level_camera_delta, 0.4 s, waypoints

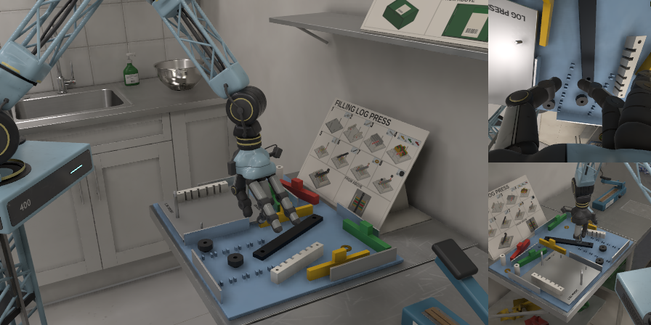R 0 590 1124, 3 100 -5, 61 -5 -79, 29, tips 0 -27 175, 30 120 161, 0 25 178, -30 125 157. Camera 1489, -2 37 93, 100 4 0

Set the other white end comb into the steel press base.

R563506378500490499500t500501500i500502498m500499500r500500500
